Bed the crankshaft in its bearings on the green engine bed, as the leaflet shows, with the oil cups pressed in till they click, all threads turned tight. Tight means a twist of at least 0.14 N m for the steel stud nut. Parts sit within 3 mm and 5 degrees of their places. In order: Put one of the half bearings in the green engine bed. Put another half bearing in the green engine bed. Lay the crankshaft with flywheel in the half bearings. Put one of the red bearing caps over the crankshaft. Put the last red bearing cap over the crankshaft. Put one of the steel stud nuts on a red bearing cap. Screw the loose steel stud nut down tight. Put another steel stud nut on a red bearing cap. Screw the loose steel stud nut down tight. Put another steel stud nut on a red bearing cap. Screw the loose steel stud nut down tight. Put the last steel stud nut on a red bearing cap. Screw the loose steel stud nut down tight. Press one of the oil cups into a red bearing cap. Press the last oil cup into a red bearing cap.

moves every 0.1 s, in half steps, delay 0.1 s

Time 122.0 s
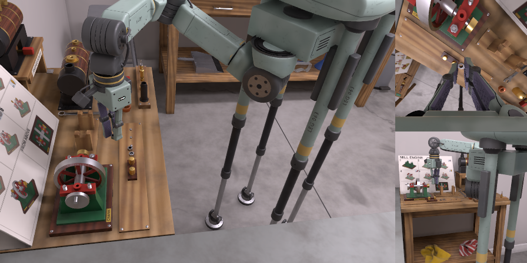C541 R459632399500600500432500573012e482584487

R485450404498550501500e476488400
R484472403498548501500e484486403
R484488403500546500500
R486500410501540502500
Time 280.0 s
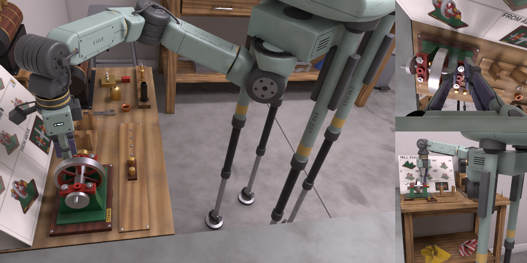C541 R435637383500600500469500595013e473590464

R500500500500480500503
R501500497500422500500
R502500496500392500500
R502500496500392500500
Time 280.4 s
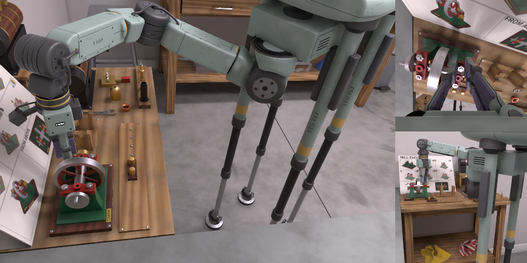C541 R435637382500600500439500579016e473592463

R503500498500414500500
R502500499500454500493
R500500500500520500500
R498500501500578500500
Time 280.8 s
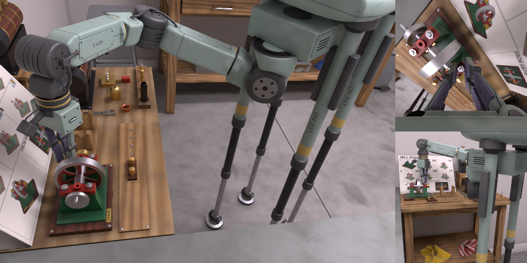C541 R436637382500600500413500550014e472594463

R498500504500608500500
R498500504500610500500
R499500503500584500500
R500500500500548500510
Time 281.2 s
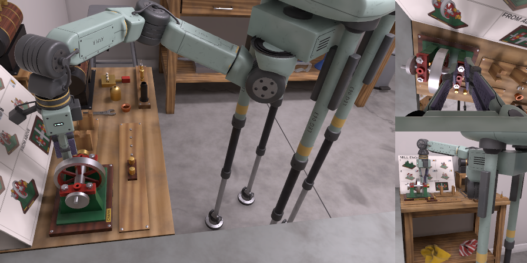C541 R435637383500600500469500595014e473591464

R502500499500480500503
R501500497500422500500
R501500497500394500500
R501500497500390500500
